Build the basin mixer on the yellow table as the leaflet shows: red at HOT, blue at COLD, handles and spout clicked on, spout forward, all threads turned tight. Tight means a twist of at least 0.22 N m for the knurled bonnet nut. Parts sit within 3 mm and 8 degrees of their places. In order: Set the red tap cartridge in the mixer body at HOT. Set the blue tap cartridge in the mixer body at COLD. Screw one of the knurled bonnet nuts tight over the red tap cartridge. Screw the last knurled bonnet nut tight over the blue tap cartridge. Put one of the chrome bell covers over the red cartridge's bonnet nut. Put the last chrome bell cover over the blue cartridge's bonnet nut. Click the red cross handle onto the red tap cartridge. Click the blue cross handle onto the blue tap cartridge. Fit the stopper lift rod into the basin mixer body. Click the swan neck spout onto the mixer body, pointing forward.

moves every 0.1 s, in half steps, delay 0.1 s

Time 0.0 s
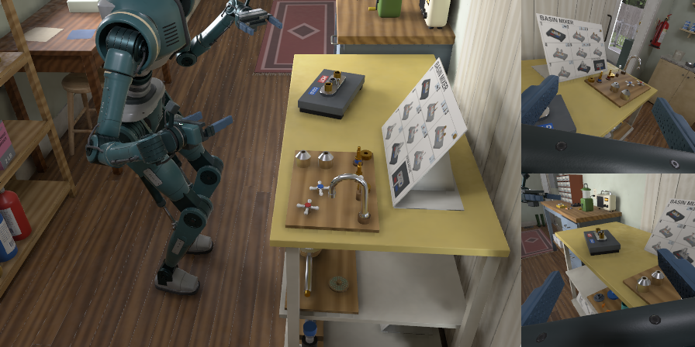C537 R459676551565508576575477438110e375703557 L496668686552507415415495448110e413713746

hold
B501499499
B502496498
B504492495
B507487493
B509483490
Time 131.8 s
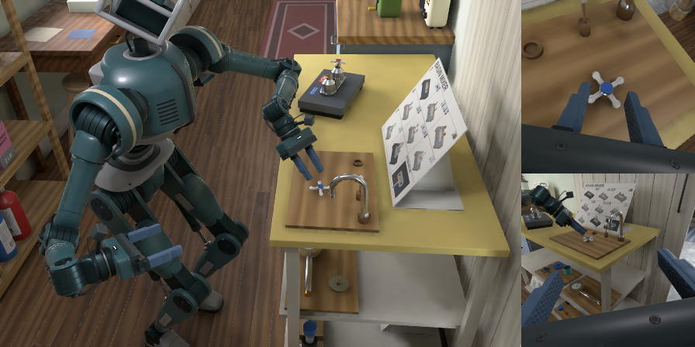C537 R439693453584508554554477419110e361721483 L527722542548572449427500432041e511690644

hold
hold
L508520489
L518536479500500500488
L520542475
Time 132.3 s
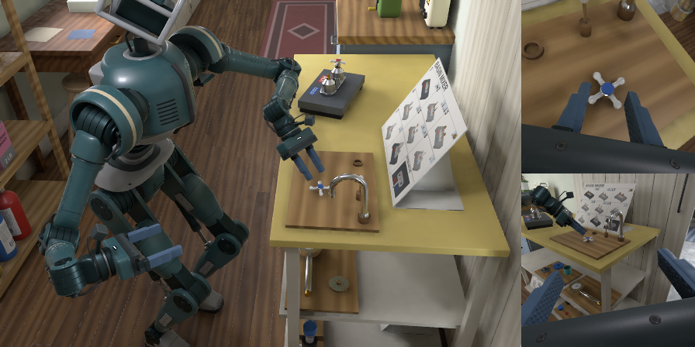C537 R439693453584508554554477419110e361721483 L528725541548572449427500432041e511691642

L518532481
L510520490
hold
hold
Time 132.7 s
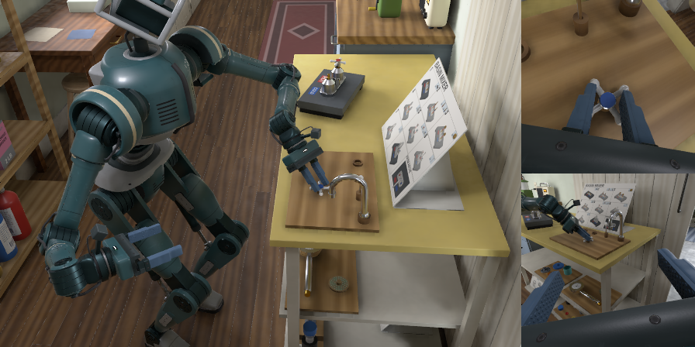C537 R439693453584508554554477419110e361721483 L531731537548572449427500432029e511693640

L500500500500500500472
L500500500
hold
hold
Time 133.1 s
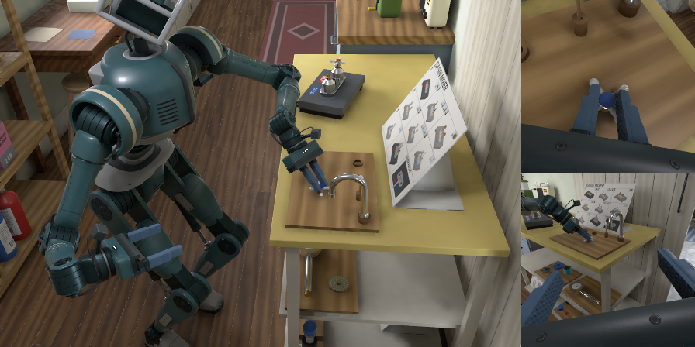C537 R439693453584508554554477419110e361721483 L531730537548572449427500432019e511693640

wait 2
L500496500
L501490506500498500500
L507470532500490500500
L514454563500482500500
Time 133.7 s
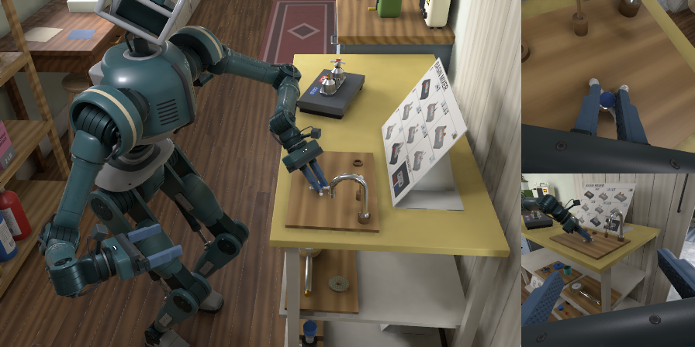C537 R439693453584508554554477419110e361721483 L531729538548572450428500431019e511692642

L517452590500476500500e493466564
L519460605500472500500e485466575
L522462611498470500500e476466581
L521466613500470500500e471462584
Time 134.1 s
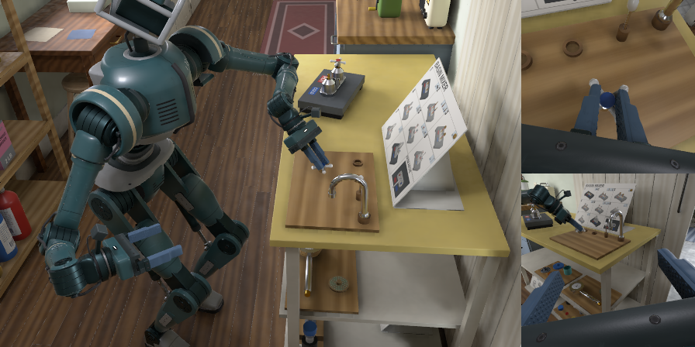C537 R439693453584508554554477419110e361721483 L534720558556572459441500419019e508685657

L521470615500472500500e463456583
L521470615500472500500e458452582
L519472617500472500500
L519472615500472500500
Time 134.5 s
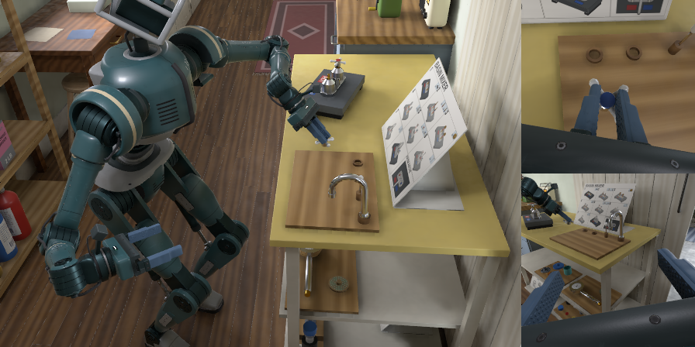C537 R439693453584508554554477419110e361721483 L539712585564572473462500408019e499675674

L519474615500472500500
L521474617500470500500
L519476617500470500500
L519478617502472500500
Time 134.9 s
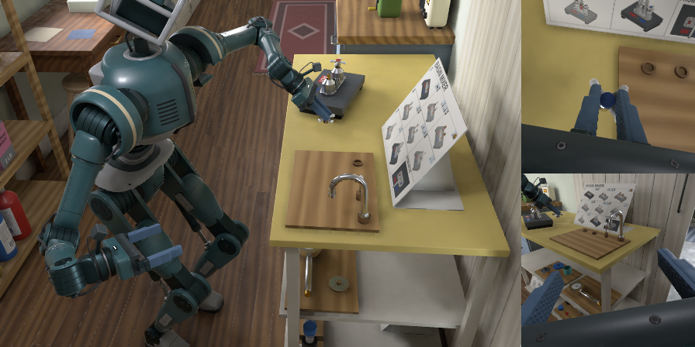C537 R439693453584508554554477419110e361721483 L543707609568572487482499402019e485663688

L519476617502472500500
L519476617500472500500
L517478616500472500500
L516480618500472500500
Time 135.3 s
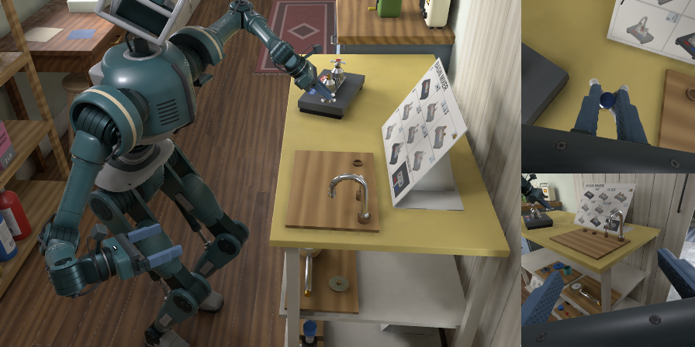C537 R439693453584508554554477419110e361721483 L547703631570572500500500400019e469652695

L516482618500472500500e439468514
L516482618500472500500
L515484612500472498500
L513488604502474498500
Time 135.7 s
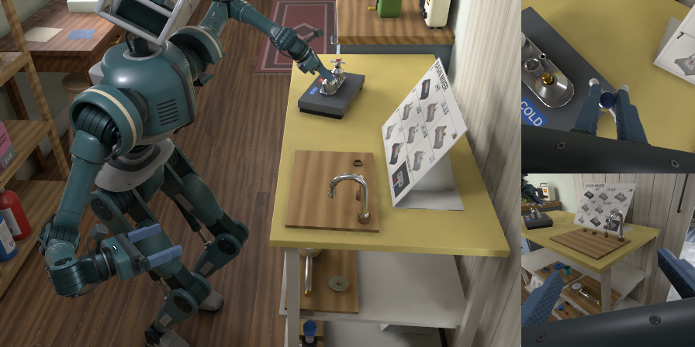C537 R439693453584508554554477419110e361721483 L550699655568572514520499402019e457645698

L510496581502480500500
L507502554500488500500
L504502525500494500500
L501500508
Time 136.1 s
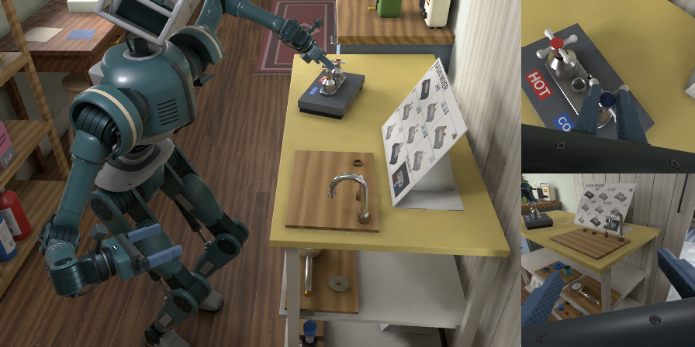C537 R439693453584508554554477419110e361721483 L552698670566571522532500405019e454643698

hold
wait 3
L498500498
hold
hold
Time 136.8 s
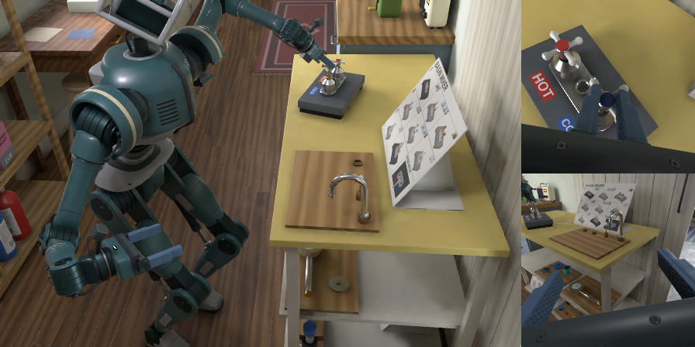C537 R439693453584508554554477419110e361721483 L552698670566572523532500405019e454643698

hold
L498506500
L498512500500500502500
L498516500
L500516500
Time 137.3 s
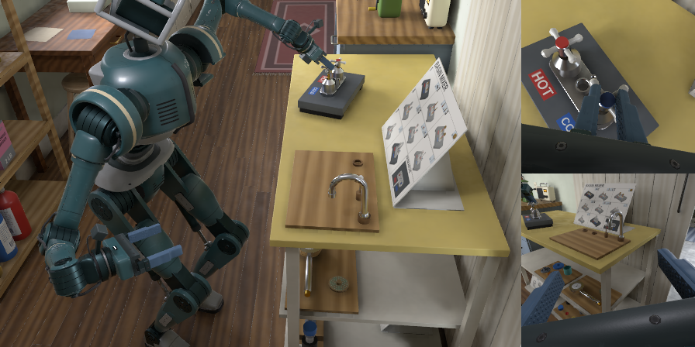C537 R439693453584508554554477419110e361721483 L552700670566572523533500405019e455644698

L500516498
L500514498
L498512498
hold
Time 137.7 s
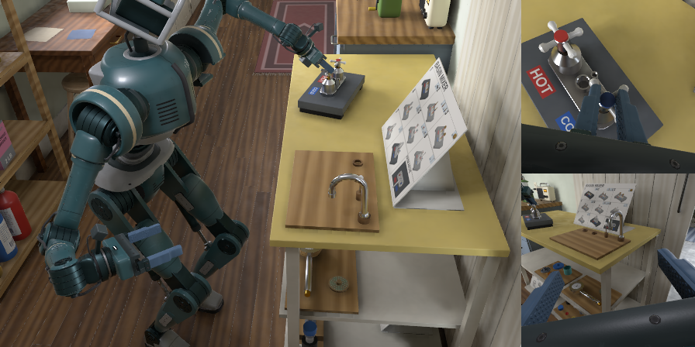C537 R439693453584508554554477419110e361721483 L552703670565572523533500406019e455644698

hold
hold
L500506498
L500514498
L500518498
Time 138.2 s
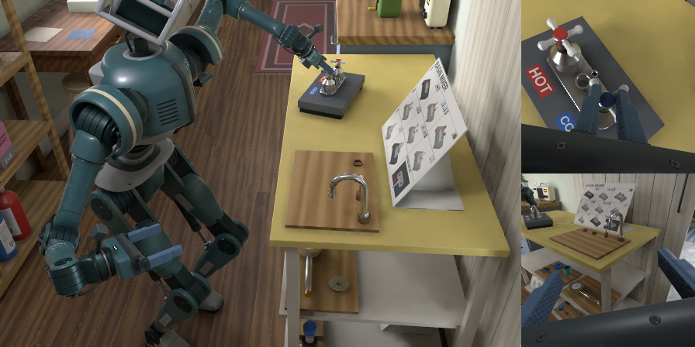C537 R439693453584508554554477419110e361721483 L552704671566572523533500406019e456644698

L500524498
L500530498
L500534498
hold
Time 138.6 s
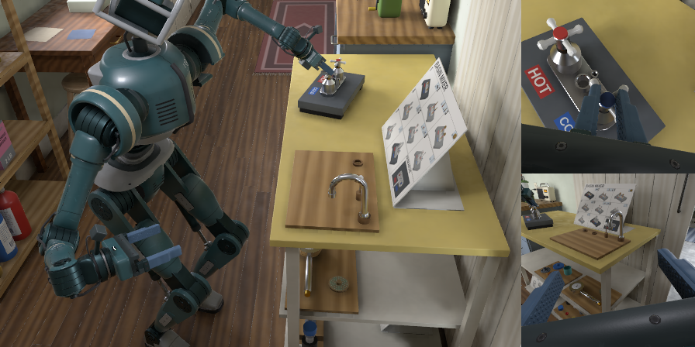C537 R439693453584507554554477419110e361721483 L552704671567570524533500406019e456644698

hold
L500536498
hold
L500538498
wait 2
L500524498
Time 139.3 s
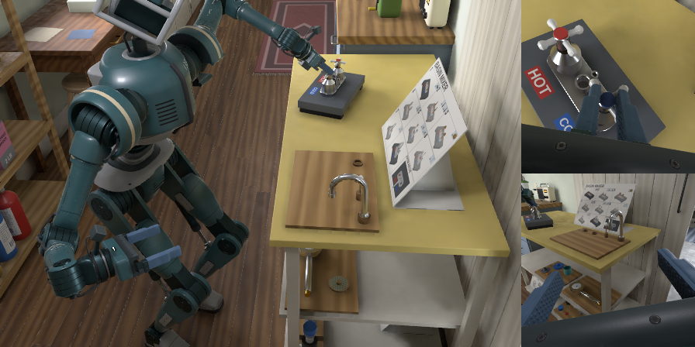C537 R439693453584507554554477419110e361721483 L552704671568569524533500406019e456644698

L500512498
L501502496
L501494496
hold
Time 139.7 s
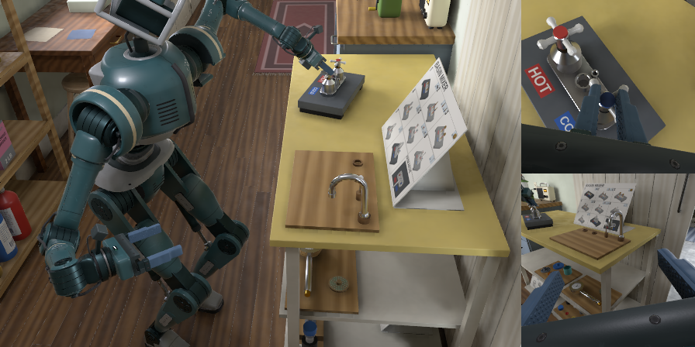C537 R440693453584508554554477419110e361721483 L552704671565572523533500406019e456644698

hold
hold
L500492498500500498511
hold
hold
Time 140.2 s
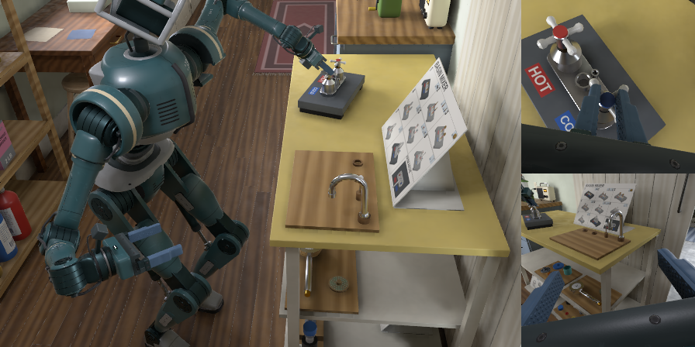C537 R439693453584508553554477419110e361721483 L552704670566572523533500406025e456644698

L500500500
hold
hold
hold
Le495518505
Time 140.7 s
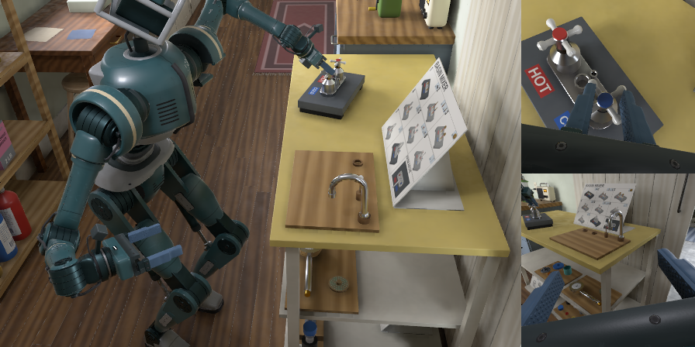C537 R439693453584508554554477419110e361721483 L552703670566572523533500406030e456644698

Le495534507
Le492538509
Le497536506
Le495530505
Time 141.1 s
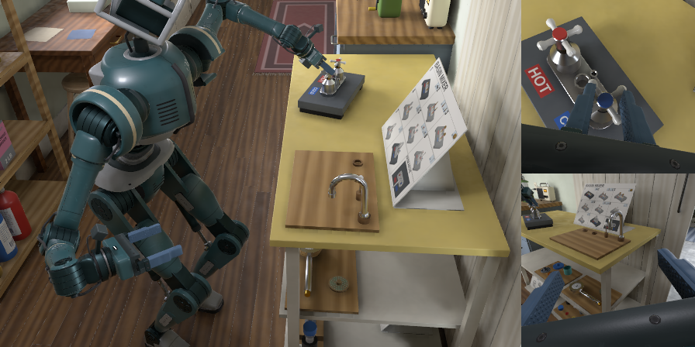C537 R439693453584508554554477419110e361721483 L552703670566572523533500406030e454651699

Le497532504
Le500534502
L500500500e500534502
Le499532504
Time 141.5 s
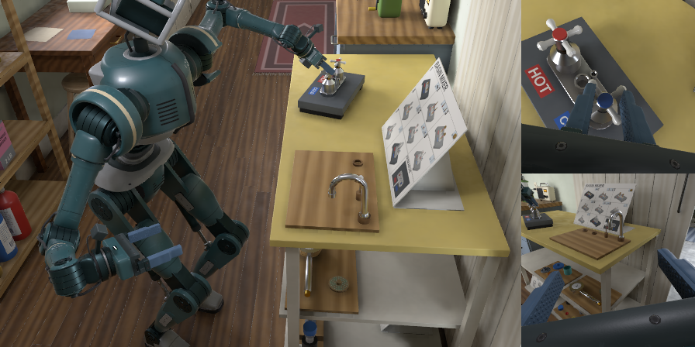C537 R439693453584508554554477419110e361721483 L552703670566572523533500406030e454658700

Le496528499
hold
hold
hold
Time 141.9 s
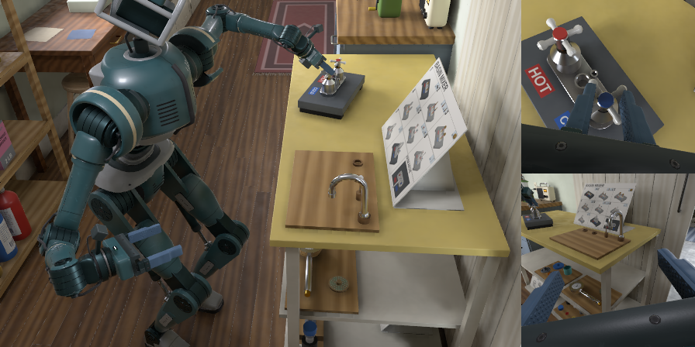C537 R439693453584508554554477419110e361721483 L552703670566572523533500405030e454662700

hold
L501484484500506500500
L502470464500514500500
L504470430500522498500
L506480404500528498500
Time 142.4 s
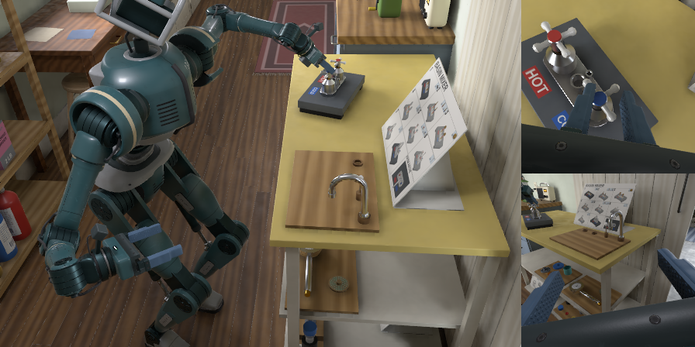C537 R439693453584508554554477419110e361721483 L552699663568571517524500403030e456661699

L505494389500532498500
L505502387500532498512
L505506387501530496500
L505510387501530496500
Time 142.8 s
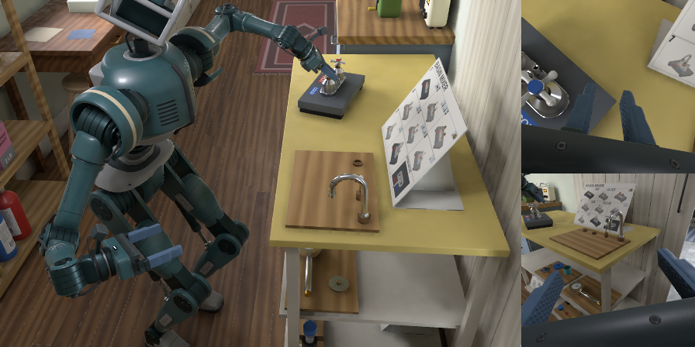C537 R439693453584508554554477419110e361721483 L553699639571570502502500400040e467661697

L503512385498532498500
L503514387498532498500
L503514389498532498500
L503516389500532498500e568500461
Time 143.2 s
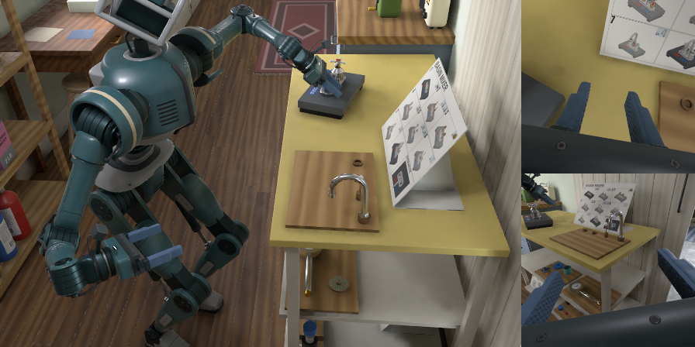C537 R439693453584508554554477419110e361721483 L554701618571569487482500402042e481661691

Re498496502 L503514389500530498500e569496455
L501514387498530498500e567496451
L501514389499532496500e564500448
L501518389498532498500
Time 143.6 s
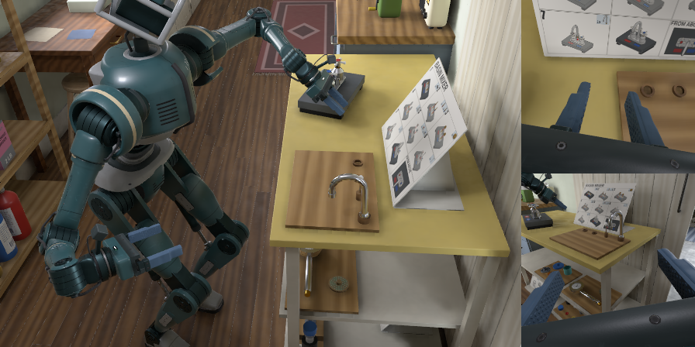C537 R439693453584508554554477419110e360721483 L554705592567567469457500410042e495660680

L501516389498532498500
L501514389498530498500
L499514388498530498500
L499514388498532498500e546504431
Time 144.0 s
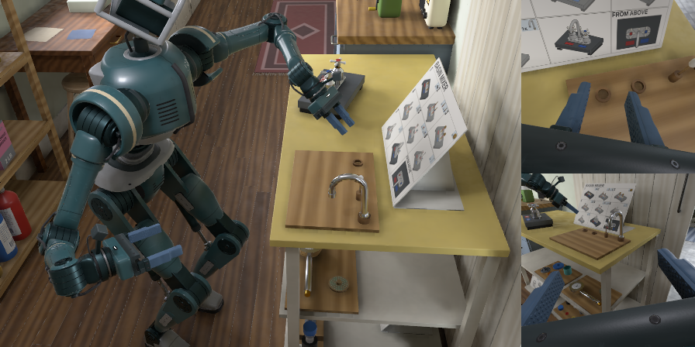C537 R439693453584508554554477419110e360721483 L554708571560566456441500419042e507662666

L499512388498532498500e543498426
L499510390498530498500
L499508396498530498500
L498506406498528500500
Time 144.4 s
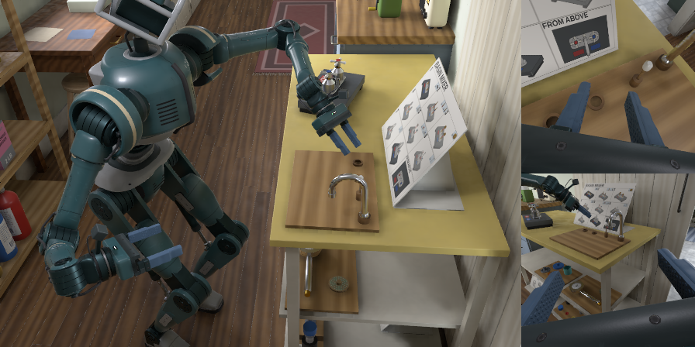C537 R439693453584508554554477419110e360721483 L554710548550565443424500435042e515663650

L498502429498520500500
L500500453498512500500
L502498478498506500500
hold
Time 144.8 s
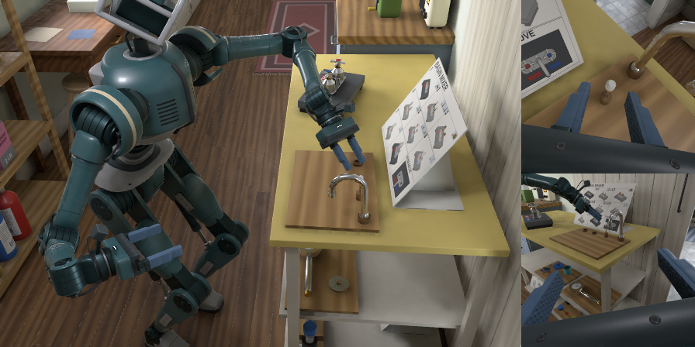C537 R439693453584508554554477419110e360721483 L554711534542564436416500445042e518663642

hold
hold
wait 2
L500500502e500494502
Le499494504
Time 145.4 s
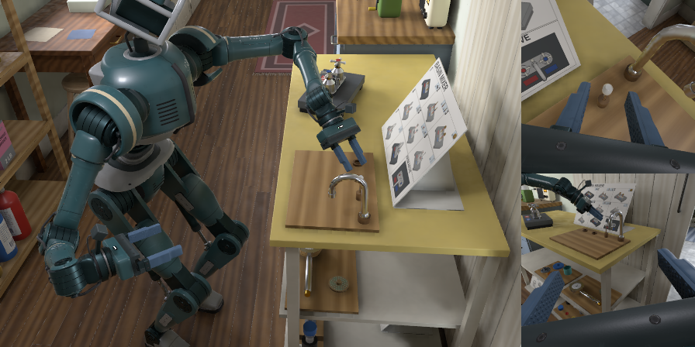C537 R439693453584508554554477419110e361720483 L554711534542564435416500446042e518663642

hold
hold
hold
L503510492
L509522483
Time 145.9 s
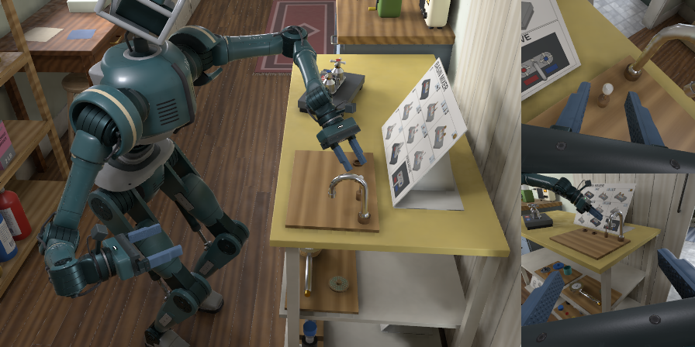C537 R439693453584508554554477419110e360721483 L554711534542564435416500446042e518663642

L512532476
L515532474500500500480
L512528480
L508518487
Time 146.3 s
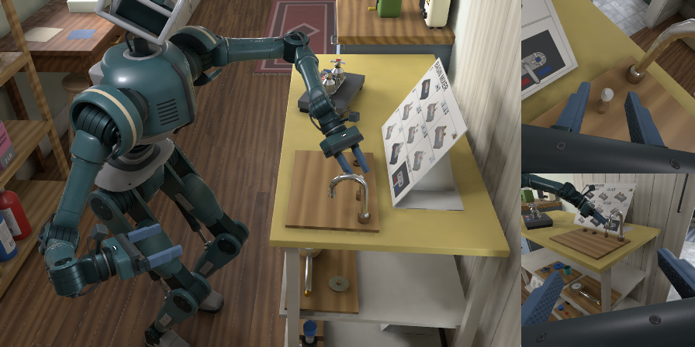C537 R439693453584508554554477419110e360721483 L557717529542564435416500446035e519666636

L503510494
L502502498
hold
L500498500500500498478
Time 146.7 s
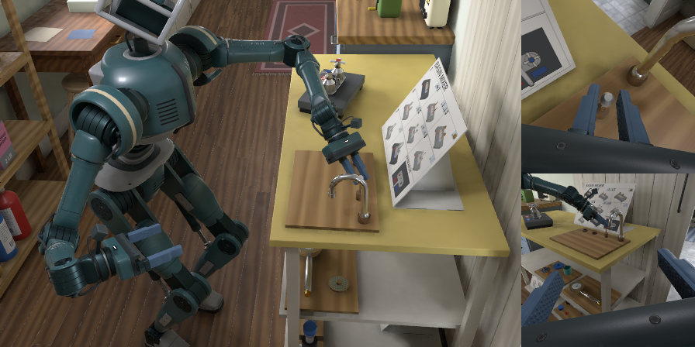C537 R439693453584508554554477419110e360720483 L557719528542564435416500446022e519667635

L500500500
hold
hold
hold
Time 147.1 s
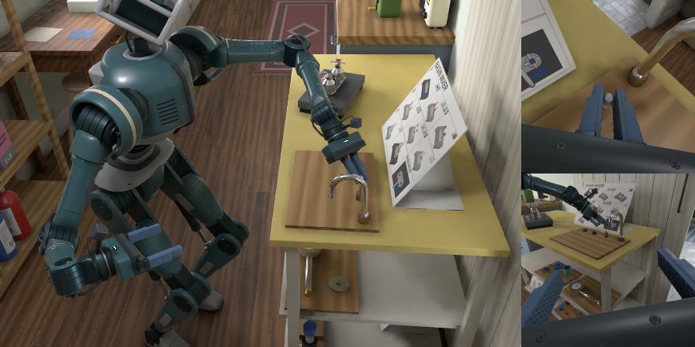C537 R439693453584508554554477419110e360720483 L557719528542564435416500446013e519667635

hold
L500486500
L500470500e502474500
L500454500e501468504
L499450506e501468508
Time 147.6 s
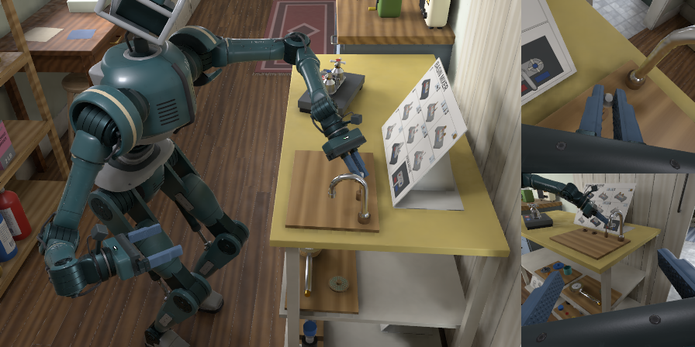C537 R439693453584508554554477419110e360721483 L557714528542564435416500446013e519663636

L503450539500492500500
L505452576500482500500
L505458600500476500500
L506462609500476502500
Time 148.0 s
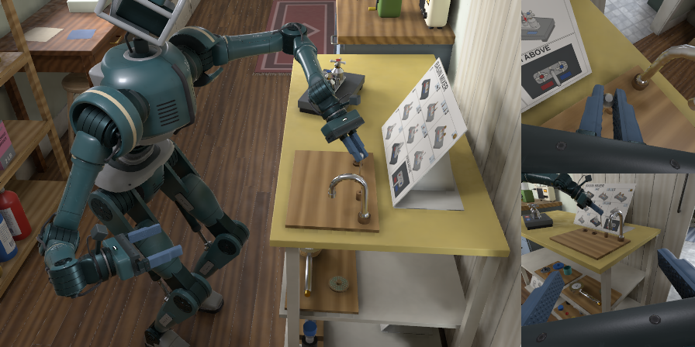C537 R439693453584508554554477419110e361721483 L558703542549564440422501437013e516659647

L507466611500476502500e465488583
L507468613502474500500e460482582
L505470614502474500500
L505472614502474500500
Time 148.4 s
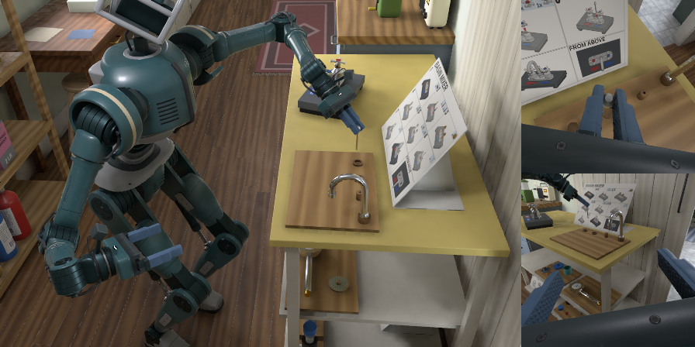C537 R439693453584508554554477419110e360721483 L559696568560564452437501423013e508657665

L507470615500474500500
L506474617500476500500
L504476616502476500500
L504476616502474500500
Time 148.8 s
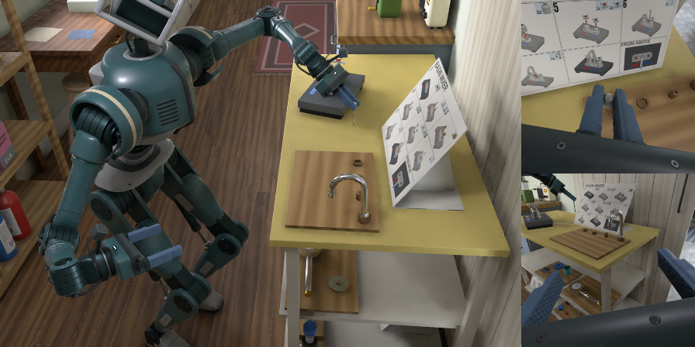C537 R439693453584508554554477419110e361721483 L560690592567564464451501413013e495658680

L505476614502474500500
L504478616502476500500
L504480616500476502500
L504482618500474502500
